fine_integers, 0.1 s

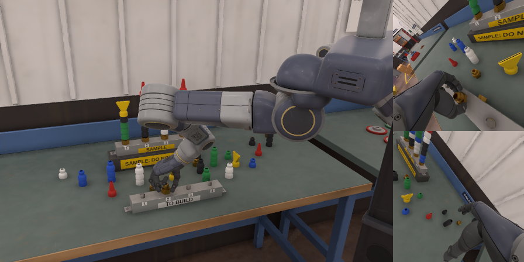R 407 -417 1107, 0 0 -100, 100 0 0, 96, tips 15 -12 123, 24 105 124, 6 106 125, -10 40 66, -21 39 60. L 520 185 910, 2 1 -100, -84 -54 -2, 30, tips 15 -24 124, 23 -70 125, 6 -68 126, -10 -41 66, -21 -39 60. Base. Camera -221 866 1555, 61 -68 -40, -74 -67 2
40729,-41727,110679,-22186,-22194,5,9600,1508,-1230,12298,2389,10536,12436,588,10632,12533,-989,4012,6608,-2120,3882,5982,51957,18522,90977,-27341,15035,-144,2978,1510,-2444,12448,2337,-7008,12507,613,-6836,12554,-1017,-4075,6584,-2104,-3923,5953,0,0,0

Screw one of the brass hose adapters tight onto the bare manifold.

40760,-41760,110653,-22184,-22205,6,9600,1492,-1200,12307,2354,10552,12429,544,10632,12533,-996,4015,6583,-2115,3898,5978,51958,18477,90955,-27357,15019,-149,2290,1508,-2586,12449,2337,-6601,12507,613,-6274,12555,-1021,-4084,6510,-2066,-3928,5961,2,4,-1
